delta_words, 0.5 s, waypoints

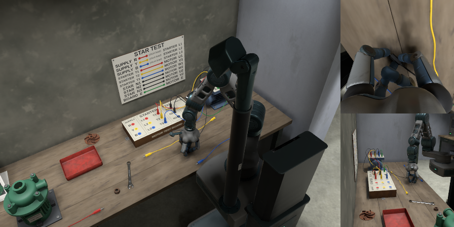R 24 1227 1058, -5 100 -5, 53 7 85, 0, tips 0 -38 158, 16 0 159, 0 -24 98, -10 0 154. Base. Camera 2006, -4 67 74, 100 7 0

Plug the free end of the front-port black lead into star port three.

R right 1 up 7 tipnear 1 tipright 1t500501500i492500494m500500500r512500493
